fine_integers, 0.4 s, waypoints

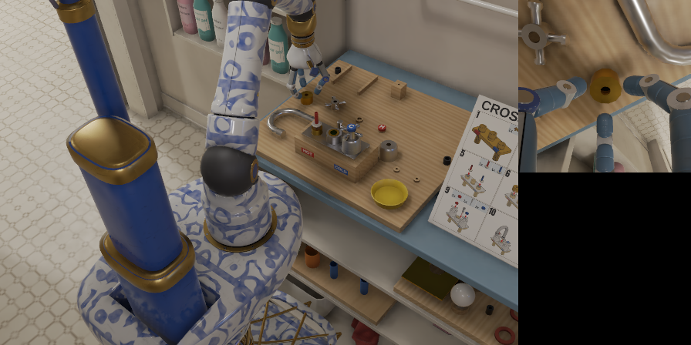R 536 185 804, 1 0 -100, -41 91 -1, 42, tips 0 -29 147, 26 14 147, -25 14 146. Base. Camera -485 -652 1799, 49 52 -70, 65 -76 -10
53588,18519,80393,-6503,30656,-85,4167,0,-2858,14658,2569,1437,14661,-2459,1439,14637,0,0,0

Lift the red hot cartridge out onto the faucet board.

49068,14028,87085,-136,31389,-71,4214,0,-2856,14656,2577,1446,14656,-2539,1446,14636,4,-3,-3
